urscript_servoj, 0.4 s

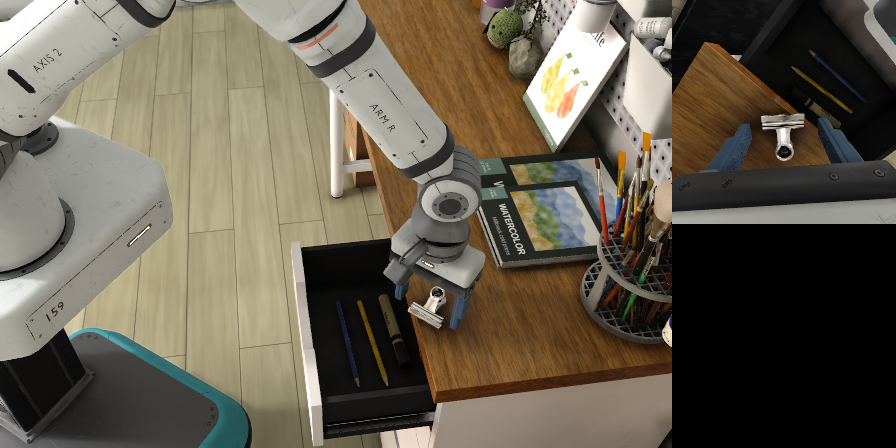R joints -27 46 98 0 36 -59, 562 250 160, -1 -1 -100, -100 8 1, 76. Torso joints 458. Camera 754 -302 905, -37 59 -72, 85 52 -1
servoj([-0.4630, 0.8115, 1.7059, -0.0026, 0.6337, -1.0303])
rq_move(79)
set_torso([0.458])

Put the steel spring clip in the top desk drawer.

servoj([-0.4623, 0.8271, 1.7030, -0.0024, 0.6208, -1.0311])
rq_move(196)
